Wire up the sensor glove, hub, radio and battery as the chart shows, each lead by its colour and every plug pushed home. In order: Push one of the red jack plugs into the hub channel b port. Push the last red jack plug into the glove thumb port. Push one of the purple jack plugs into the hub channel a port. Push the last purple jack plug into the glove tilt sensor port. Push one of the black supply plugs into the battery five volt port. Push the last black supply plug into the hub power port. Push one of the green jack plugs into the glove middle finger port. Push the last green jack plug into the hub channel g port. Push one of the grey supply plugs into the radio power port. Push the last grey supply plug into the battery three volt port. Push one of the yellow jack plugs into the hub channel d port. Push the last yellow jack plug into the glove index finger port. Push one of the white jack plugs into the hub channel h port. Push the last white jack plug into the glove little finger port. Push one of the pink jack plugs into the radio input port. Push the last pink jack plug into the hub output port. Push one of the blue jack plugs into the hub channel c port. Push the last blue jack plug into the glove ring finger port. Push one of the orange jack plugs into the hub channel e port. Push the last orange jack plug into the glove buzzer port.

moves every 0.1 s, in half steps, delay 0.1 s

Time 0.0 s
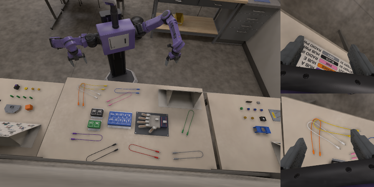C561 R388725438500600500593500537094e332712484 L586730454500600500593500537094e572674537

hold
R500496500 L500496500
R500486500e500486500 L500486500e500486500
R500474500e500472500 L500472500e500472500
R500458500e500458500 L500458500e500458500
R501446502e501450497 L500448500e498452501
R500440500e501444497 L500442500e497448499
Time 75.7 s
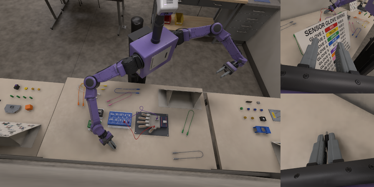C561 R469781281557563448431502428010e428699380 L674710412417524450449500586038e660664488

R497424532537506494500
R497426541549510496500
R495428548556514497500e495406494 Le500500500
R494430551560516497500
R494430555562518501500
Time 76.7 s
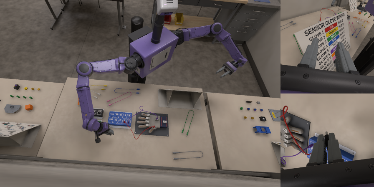C561 R465752306548588499416546472010e426667381 L674710412417524450449500586038e660663488

R480492592559522519500
R481498594558524522500
R479502595557524525500
R479510590554524526500e513472485
R479520584553522529500
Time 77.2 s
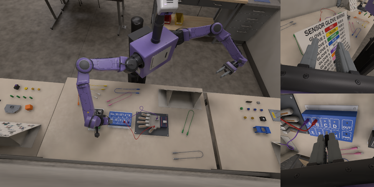C561 R460752329534588533406533511010e428659380 L674710412417524450449500586038e660663488

R483536574550522532500
R486550561545520532500
R486562548538516531500
R490568535531512525500
R493566523521508517500
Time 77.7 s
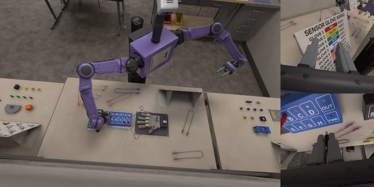C561 R457763340522580555405506529010e432662370 L674710412417524450449500586038e660663488

R496560515511504510500
R499544507504502505500
R499528503
R500514500
hold
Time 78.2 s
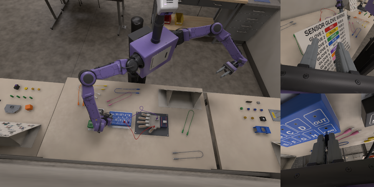C561 R457773342520578559405500531010e433668365 L674710412417524450449500586038e660663488

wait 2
R501502502
R501504502
R501508502
R499508503
R499510503
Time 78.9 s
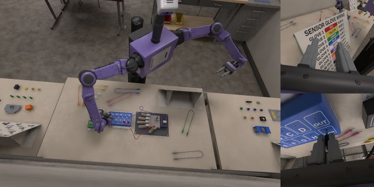C561 R457774342520578559405500531010e433669365 L674710412417524450449500586038e660663488

R500510500
hold
hold
hold
R500508500
R500514500
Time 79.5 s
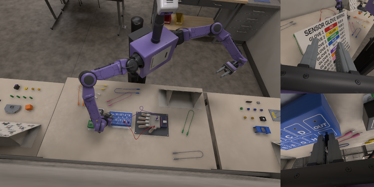C561 R457775342520578559405500531010e433670364 L674710412417524450449500586038e660663488

R500520500
R500522500
R501520502498500501500
R501514502
hold
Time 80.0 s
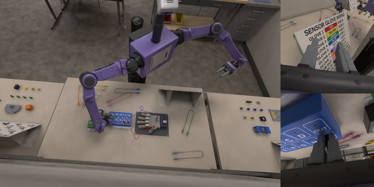C561 R457777342520578560405500532010e434671363 L674710412417524450449500586038e660663488

hold
R501504502e502492499
R501498502
R501496502
hold
hold
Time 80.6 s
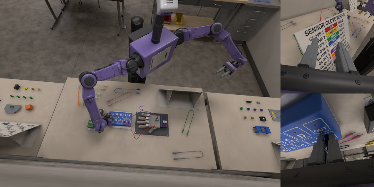C561 R457777342519579559405500531010e434670363 L674710412417524450449500586038e660663488

hold
R500496500
hold
R500498500
R500498500500500500510
R500498500500500500509
hold
R498494496
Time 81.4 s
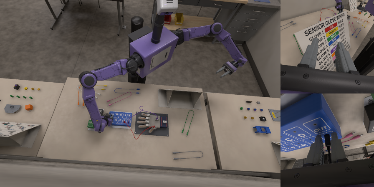C561 R457776343520579559405500531019e434670363 L674710412417524450449500586038e660663488

R495484489
R492466477
R490448467
R488430459498498496500
R491418456495496494505
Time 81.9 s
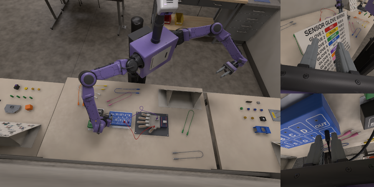C561 R455770338520579559405500531019e433667365 L674710412417524450449500586038e660663488

R497410460485492487500e493460529
R504404465478488481507
R514400474468482473500
R527398477461478467504
R541406479454474466500
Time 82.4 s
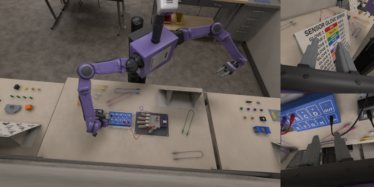C561 R456748329526584547404518521034e430658377 L674710412417524450449500586038e660663488

R555416477450472468500e485480573
R573432472448472468500e486494561
R588444467447470471500
R602454463445470475500
R608460462442470478500
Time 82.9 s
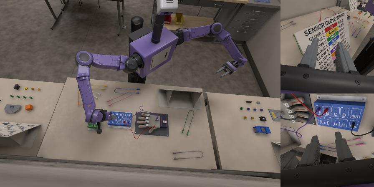C561 R474730322541590516412543482034e427657390 L674710412417524450449500586038e660663488

R612462461441472481500e488532517
R612462461440472483500e492530506
R612462461440472488500e495526494
R612462461439472490500e494528487
R611460459436474494500e501522473
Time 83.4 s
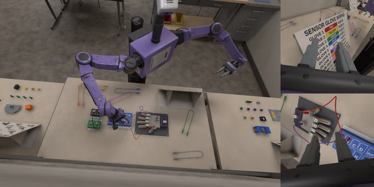C561 R496722314550586488424537447034e425664391 L674710412417524450449500586038e660663488

R607462460437476498500e502518466
R600464464441478500500e506510460
R589468469448482502500e509506456
R566476477461488500500
R544484487474492501500
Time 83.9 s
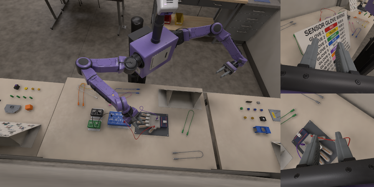C561 R519714306555574461436507423034e426666382 L674710412417524450449500586038e660663488

R521492493487496499500
hold
hold
hold
B500500498
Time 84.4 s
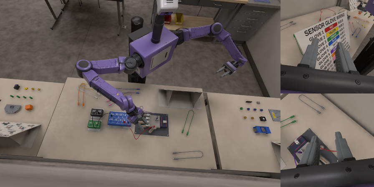C561 R523713305556570456438500422034e426667381 L674710412417524450449500586038e660663488

B500500491
B500500481
B500500471
R497500499 L497498497 B499500461
B499500452
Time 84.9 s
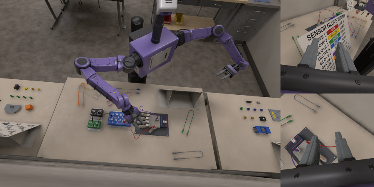C561 R509713306552570451431500428034e421667389 L670710398412524458457500590038e662663478

R496500500 B500500443
L499500498 B500500437
B499500432
L499500498 B499500426
B499500421
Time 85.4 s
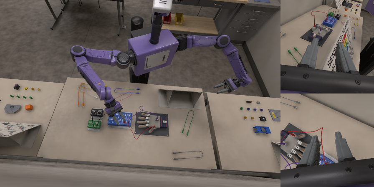C561 R477713314540570441417500445034e409667417 L654710369405524479478500598038e664663446

B499500419
R498500501 B499500417
B499500416
L500500500 B499500418
B499500421
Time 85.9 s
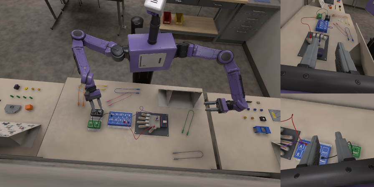C561 R434713340518570431403501475034e403667455 L619710334404524511511500599038e656663407

B499499424
B499499428
B499499434
B499499441
L503500501 B499499448
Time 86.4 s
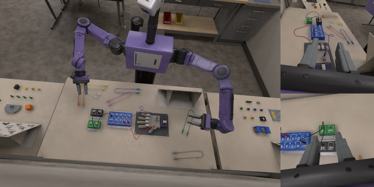C561 R411713365502570429400501497034e408667488 L590710317408524532533500594038e639663376

B499499457
R504500498 B499499466
L503500501 B499499476
B499499486
R501498497 L504500500
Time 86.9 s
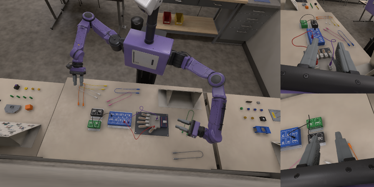C561 R401713379494570429400501509034e412667501 L574710311413524542544500590038e630663365

R502498499
hold
L500500500
hold
hold
B500500500
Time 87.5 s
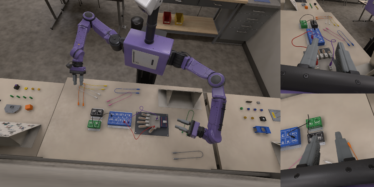C561 R402713379494570429400500509034e412667501 L574710312413524542544500590038e630663365

L493502499502496505500
L480506494504488514500e497500499
L467514486509474525500e496496500
L462526475511458530500e494496496
L470546459516440530500e494496496
L492574442519420522500e494496496
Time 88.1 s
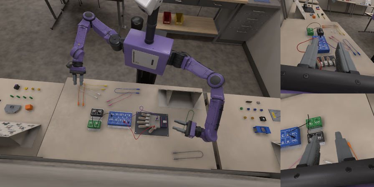C561 R402713379494570429400500509034e412667502 L568713309404508526526500596038e629663364

L528610430521404508500e495494498
L573648434523392487500e491492495
L623678451529390467500e492490497
L664694485534394449500e493488499
L691688524538404439500e496490500
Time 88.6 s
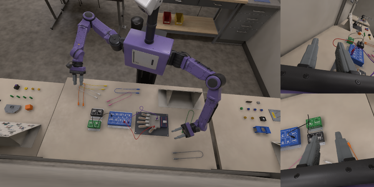C561 R402713379494570429400500509034e412667501 L582742295413514453451486586038e628662363

L696666559539420436500e493486499
L675630577538438443500e493486499
L636590572532456455500
L584552550522472470500
L539522524
